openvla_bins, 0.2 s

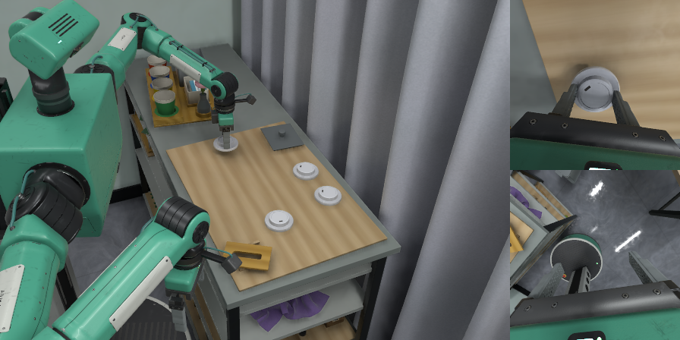R -126 250 997, -2 78 63, -19 61 -77, 110. L -99 -104 1760, -1 78 63, 13 62 -77, 58. Base. Camera 1080, 1 -78 -63

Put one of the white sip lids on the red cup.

127 128 128 128 128 128 255 115 96 131 128 128 128 132 128 128 128
